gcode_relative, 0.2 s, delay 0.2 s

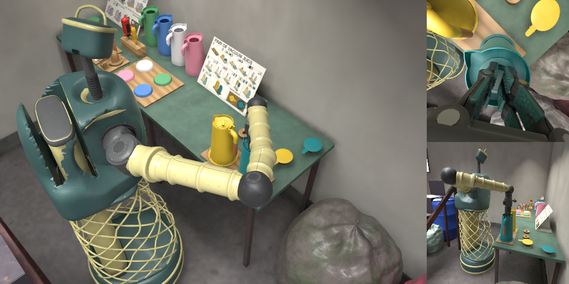R 625 -243 267, 1 0 -100, 65 -76 0, 12. Base. Camera -87 -1253 1665, 30 59 -75, 89 -46 -1

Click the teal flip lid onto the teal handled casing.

G91 G1 X0.1 Y0.3 Z1.9 A0.0 B0.0 C0.0 S47.0
